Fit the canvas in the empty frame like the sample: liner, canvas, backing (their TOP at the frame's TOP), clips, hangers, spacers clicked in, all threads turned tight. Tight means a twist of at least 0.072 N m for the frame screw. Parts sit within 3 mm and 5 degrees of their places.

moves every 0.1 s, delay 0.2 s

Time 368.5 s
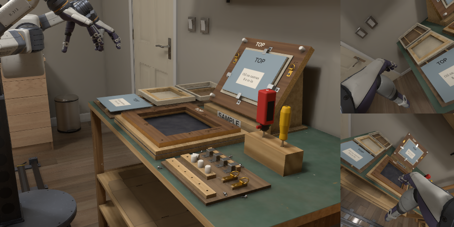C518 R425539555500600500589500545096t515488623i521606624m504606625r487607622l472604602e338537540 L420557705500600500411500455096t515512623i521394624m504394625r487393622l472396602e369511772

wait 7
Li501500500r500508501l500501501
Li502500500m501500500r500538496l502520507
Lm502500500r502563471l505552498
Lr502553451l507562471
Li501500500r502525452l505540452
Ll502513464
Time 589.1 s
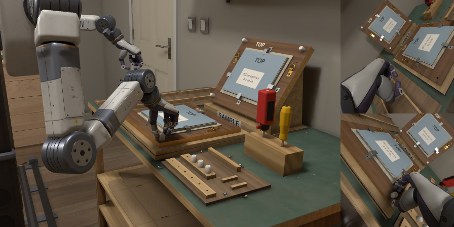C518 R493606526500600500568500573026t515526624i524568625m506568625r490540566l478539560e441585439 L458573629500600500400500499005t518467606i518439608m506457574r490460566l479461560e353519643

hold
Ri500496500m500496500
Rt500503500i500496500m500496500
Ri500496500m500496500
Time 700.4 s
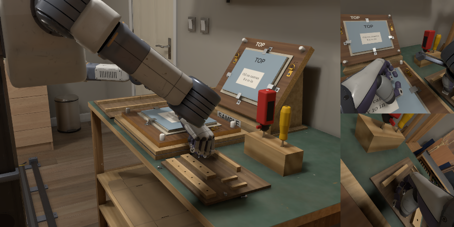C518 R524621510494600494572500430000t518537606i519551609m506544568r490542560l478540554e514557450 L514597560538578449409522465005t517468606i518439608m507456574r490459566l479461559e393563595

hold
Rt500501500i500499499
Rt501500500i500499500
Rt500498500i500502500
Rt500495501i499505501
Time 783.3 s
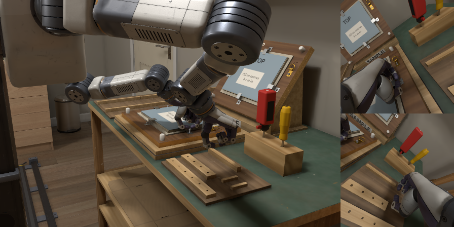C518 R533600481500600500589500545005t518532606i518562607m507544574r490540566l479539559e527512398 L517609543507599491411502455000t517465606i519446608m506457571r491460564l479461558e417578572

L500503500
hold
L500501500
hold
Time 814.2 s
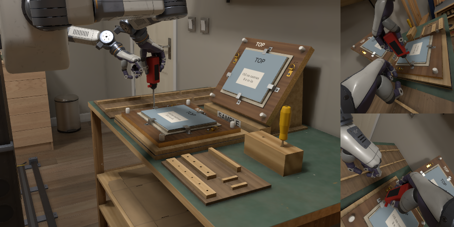C518 R480569613505600495562501579035t514521624i519572625m503572625r487571621l473568610e500502523 L460584634519597483410524537005t517467606i518439608m506457574r491460565l478461559e350529657

hold
hold
hold
hold
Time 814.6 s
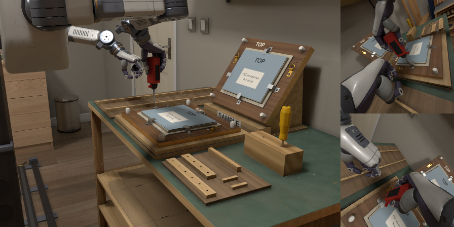C518 R480569612503600496562501579035t514521624i520572625m503572625r487571621l473568610e500503522 L460583634519597483410524537005t517467606i518439608m506457574r491460565l478461559e350529657

R500501500
R500503500
R499505500
R499506499
R500506499
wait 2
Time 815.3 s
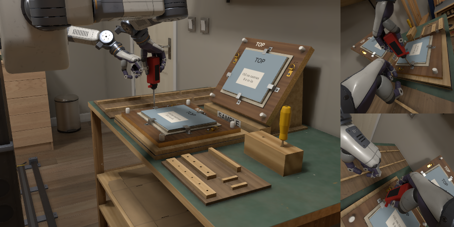C518 R480569613504600496561501579035t514521624i520572625m503572625r487571621l473568610e500503522 L460583634519597483410524537005t517467606i518439608m506457574r491460565l478461559e350529657

Rt503547478r500491498
R501503499
R501501499
R501500500
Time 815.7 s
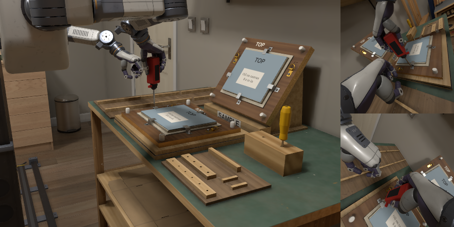C518 R480570613504600496561501579035t514521624i520572625m503572625r487571621l473568610e500503522 L460583634519597483410524537005t517467606i518439608m506457574r491460565l478461559e350529657

hold
hold
hold
hold
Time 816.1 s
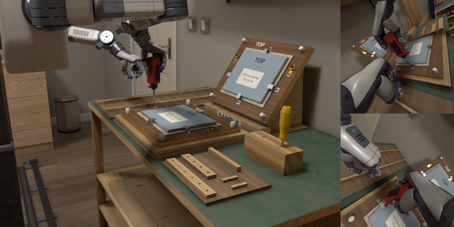C518 R480570613504600496562501579035t514521624i520572625m503572625r487571621l473568610e500503522 L460584634519597483410524537005t517467606i518439608m506457574r491460565l478461559e350529657

R500504500
R500506500
R500506499
hold
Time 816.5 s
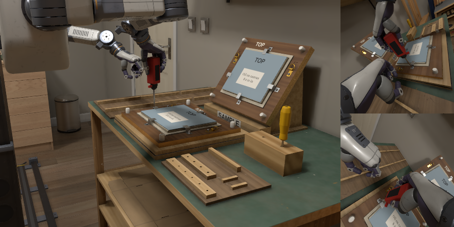C518 R480570613504600496562501579035t514521624i520572625m503572625r487571621l473568610e500503522 L460583634519597483410524537005t517467606i518439608m506457574r491460565l478461559e350529657

hold
R501506500
R501503500
R500501499
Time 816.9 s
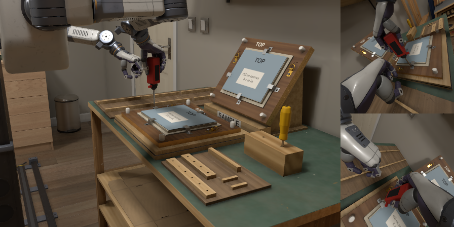C518 R480570613504600496561501579035t514521624i520571625m503572625r487571621l473568610e500503522 L460583634519597483410524537005t517467606i518439608m506457574r491460565l478461559e350529657

Rt504547479
hold
hold
R500501500
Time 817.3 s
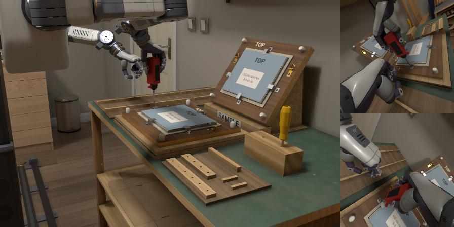C518 R480570612504600496562501579035t514521624i520571625m503572625r487571621l473568610e500503522 L460584634519597483410524537005t517467606i518439608m506457574r491460565l478461559e350529657

hold
hold
hold
hold
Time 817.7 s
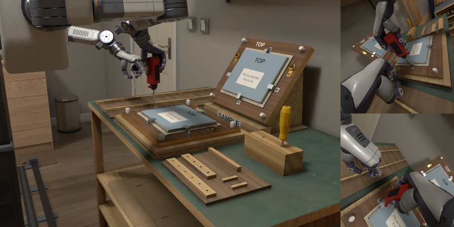C518 R480570612504600496562501579035t514521624i520572625m503572625r487571621l473568610e500503522 L460583634519597483410524537005t517467606i518439608m506457574r491460565l478461559e350529657

hold
hold
hold
hold
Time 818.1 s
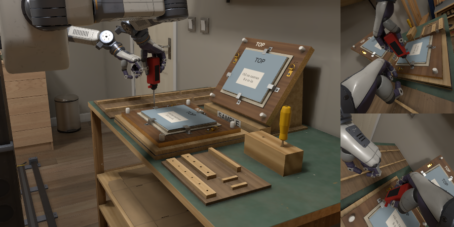C518 R480570612504600496562501579035t514521624i520572625m503572625r487571621l473568610e500503522 L460583634519597483410524537005t517467606i518439608m506457574r491460565l478461559e350529657

hold
hold
hold
hold
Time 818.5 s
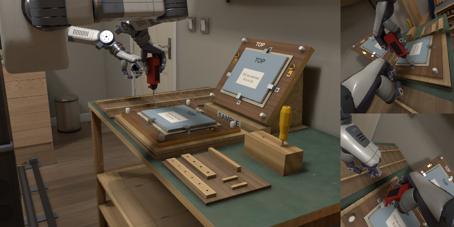C518 R480570612504600496562501579035t514521624i520572625m503572625r487571621l473568610e500503522 L460583634519597483410524537005t517467606i518439608m506457574r491460565l478461559e350529657

hold
hold
hold
hold
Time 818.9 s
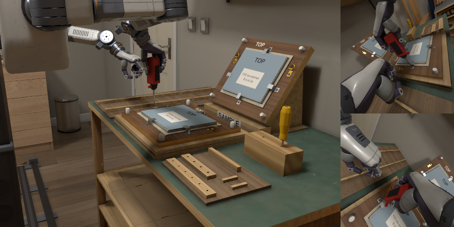C518 R480570612504600496562501579035t514521624i520572625m503572625r487571621l473568610e500503522 L460583634519597483410524537005t517467606i518439608m506457574r491460565l478461559e350529657

hold
hold
hold
hold
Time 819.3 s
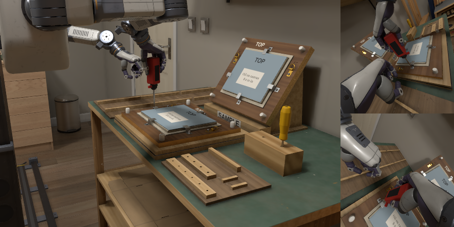C518 R480570612504600496562501579035t514521624i520572625m503572625r487571621l473568610e500503522 L460583634519597483410524537005t517467606i518439608m506457574r491460565l478461559e350529657

hold
hold
hold
hold
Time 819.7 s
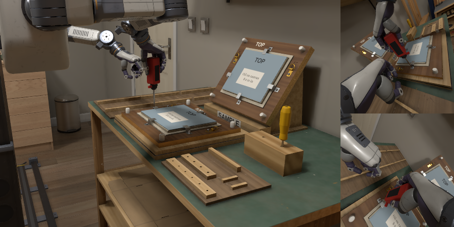C518 R480570612504600496562501579035t514521624i520572625m503572625r487571621l473568610e500503522 L460583634519597483410524537005t517467606i518439608m506457574r491460565l478461559e350529657

R500500500
hold
hold
R500500500500496500500
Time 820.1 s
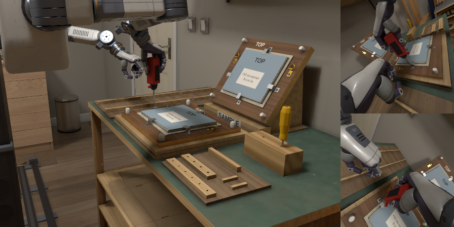C518 R480570612504600496562501579035t514521624i520572625m503572625r487571621l473568610e500503522 L460583634519597483410524537005t517467606i518439608m506457574r491460565l478461559e350529657

R499499499500492500500
R499497499500491500500
R499496500500491501500
R501495501500492501500e503496495
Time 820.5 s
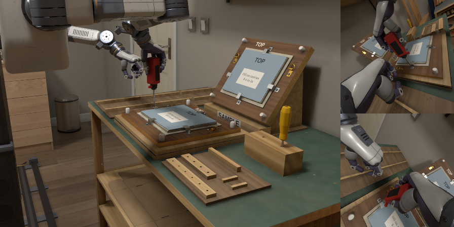C518 R480570612504600496556501583035t514521624i520572625m503572625r487571621l473568610e501503521 L460583634519597483410524537005t517467606i518439608m506457574r491460565l478461559e350529657

R503496503500494500500e501496498
R505497506e499498502
R505501507e498502504
R505501506e498501503
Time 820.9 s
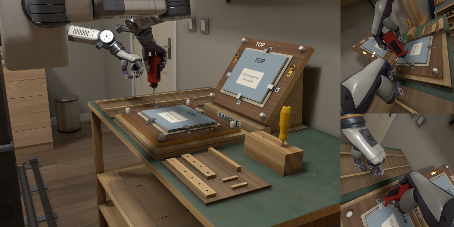C518 R481569613504600496547502588035t514521624i520572625m503572625r487571621l473568610e502502519 L460583634519597483410524538005t517467606i518439608m506457574r491460565l478461559e351527656

R502504504e499502502
R501502501e499502502
Re500500500
R500499499
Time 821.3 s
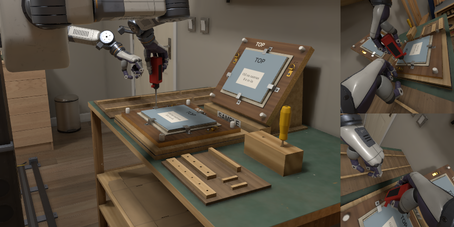C518 R482570615504600496547502588035t514521624i520572625m503572625r487571621l473568610e501503520 L460584634519597483410524537005t517467606i518439608m506457574r491460565l478461559e351528657

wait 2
R501499499
R502500498
hold
R500501499
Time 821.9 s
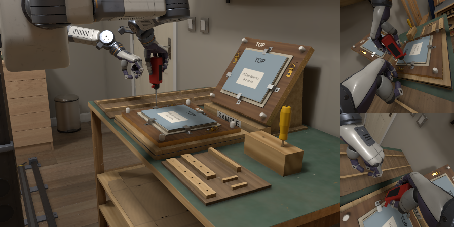C518 R483570615504600496547502588035t514521624i520572625m503572625r487571621l473568610e501503520 L460584634519597483410524537005t517467606i518439608m506457574r491460565l478461559e351528656

hold
hold
R499499499
R498499499
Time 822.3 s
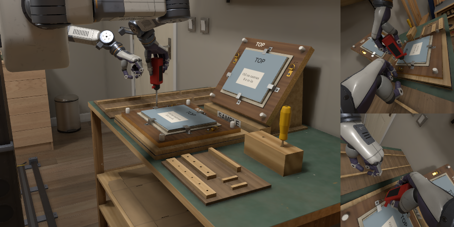C518 R483571615504600496547502588035t514521624i520572625m503572625r487571621l473568610e502504519 L460583634519597483410524537005t517467606i518439608m506457574r491460565l478461559e351528656

hold
R498499499
hold
hold
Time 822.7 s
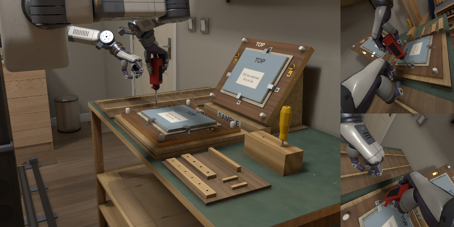C518 R483571614504600496547502588035t514521624i520572625m503572625r487571621l473568610e502504519 L460583634519597483410524537005t517467606i518439608m506457574r491460565l478461559e351528656

hold
hold
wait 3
R500496500
R500494500
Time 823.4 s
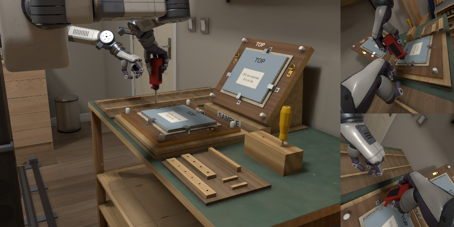C518 R482571614504600496547502588035t514521624i520572625m503572625r487571621l473568610e502504519 L460583634519597483410524537005t517467606i518439608m506457574r491460565l478461559e351528656

R498493499
R495494496
R492495492
R491497490
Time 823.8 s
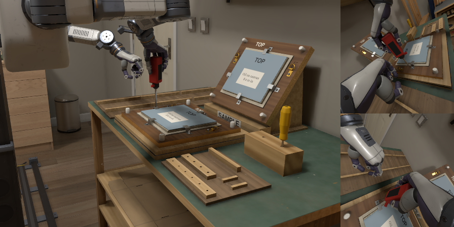C518 R482569614504600496547502588035t514521624i520572625m503572625r487571621l473568610e502503519 L460584634519597483410524537005t517467606i518439608m506457574r491460565l478461559e351528656

R491499490e502497496
R493501491e502498496
R495503494e501500498
R498505497e500501500
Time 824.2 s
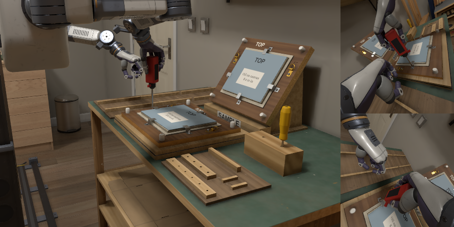C518 R478568610504600496547501588035t514521624i520572625m503572625r487571621l473568610e503502517 L460583634519597483410524537005t517467606i518439608m506457574r491460565l478461559e351528656

R500504499
R500502500
R500501500
hold
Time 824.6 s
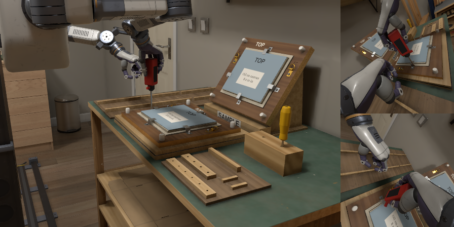C518 R478570609504600496547502588035t514521624i520572625m503572625r487571621l473568610e503503517 L460584634519597483410524537005t517467606i518439608m506457574r491460565l478461559e351528657

R501499500
hold
R501498501
R501498501
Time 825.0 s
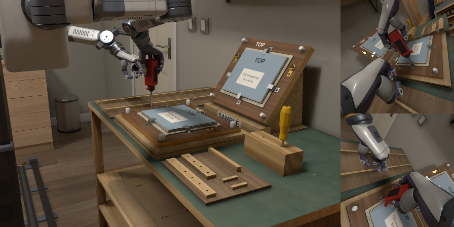C518 R478571609504600496547502588035t514521624i520572625m503572625r487571621l473568610e503503517 L460583634519597483410524537005t517467606i518439608m506457574r491460565l478461559e351528657

hold
R501499500
hold
R501499500
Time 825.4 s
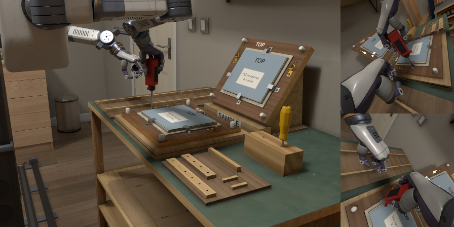C518 R478571609504600496547502588035t514521624i520572625m503572625r487571621l473568610e503503517 L460583634519597483410524537005t517467606i518439608m506457574r491460565l478461559e351528657

hold
hold
R500499500
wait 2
R500499500
hold
R501499501
hold
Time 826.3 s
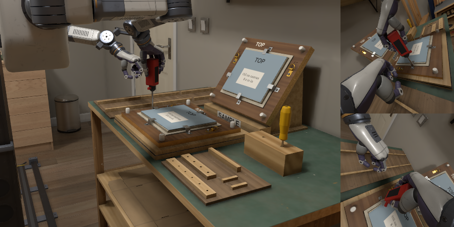C518 R479571609504600496547502588035t514521624i520572625m503572625r487571621l473568610e503503517 L460584634519597483410524537005t517467606i518439608m506457574r491460565l478461559e351528657

hold
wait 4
R498498499
R497497498
R497496498
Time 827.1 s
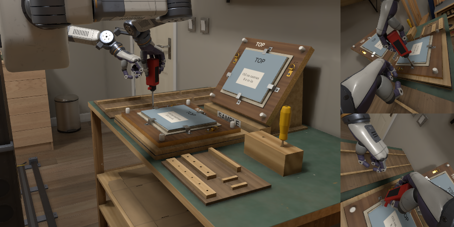C518 R479571610504600496547502588035t514521624i520572625m503572625r487571621l473568610e503503517 L460583634519597483410524537005t517467606i518439608m506457574r491460565l478461559e351528657

R497495498
R499494497
R501495496
R503496494
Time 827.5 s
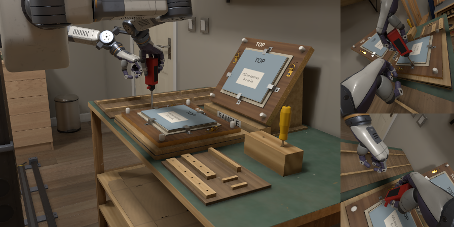C518 R478570609504600496547501588035t514521624i520572625m503572625r487571621l473568610e503502517 L460583634519597483410524537005t517467606i518439608m506457574r491460565l478461559e351528657

R503498493
R503499495i501474491m502488496
hold
R501499500
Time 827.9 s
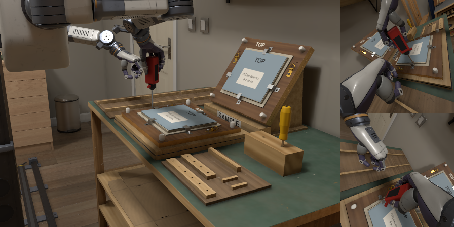C518 R479568607504600496547501588035t514521624i520572625m503572625r487571621l473568610e504502515 L460583634519597483410524537005t517467606i518439608m506457574r491460565l478461559e351528657

hold
R501499500
R501499500
R501499500
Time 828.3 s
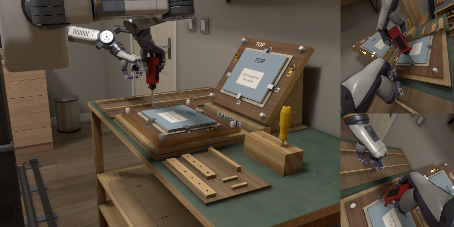C518 R480568607504600496547502588035t514521624i522571625m504572625r487571621l473568610e504502514 L460584634519597483410524537005t517467606i518439608m506457574r491460565l478461559e351528657

R501499500
R499499500
R498499500
R496499501
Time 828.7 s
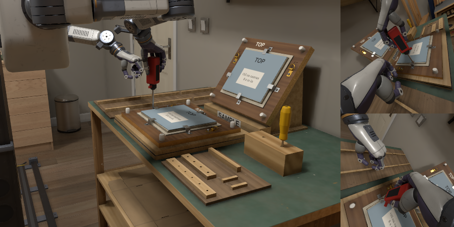C518 R480568607504600496547502588035t514521624i522571625m504572625r487571621l473568610e504502514 L460583634519597483410524537005t517467606i518439608m506457574r491460565l478461559e351528657

R496498504
R495498507
R496498509
R499499509500504500500
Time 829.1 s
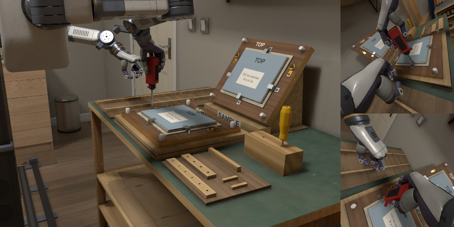C518 R479568607504600496547502588035t514521624i522571625m505572625r487571621l473568610e504502515 L460583634519597483410524537005t517467606i518439608m506457574r491460565l478461559e351528657

R503498508500508500500e495499510
R504499506500510500500t505547478r500490497e495496509
R506499504500510499500
R504499503500507499500
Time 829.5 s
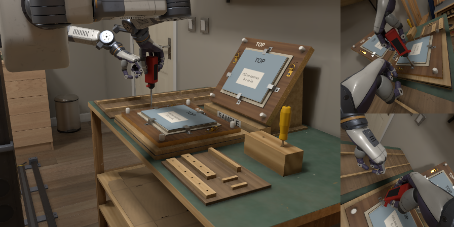C518 R478568611503600496552502586035t514521624i522571625m505572625r487571621l473568610e502502519 L460583634519597483410524537005t517467606i518439608m506457574r491460565l478461559e351528656

R504497502500505500500
R501499501
R500499500500501500500
hold
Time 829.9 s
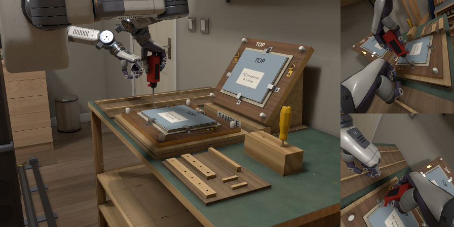C518 R480568612503600495561502579035t516521624i522571625m505572625r487571621l473568610e501502521 L460583634519597483410524537005t517467606i518439608m506457574r491460565l478461559e350528657

hold
hold
R500500497
R500500493
R500501493
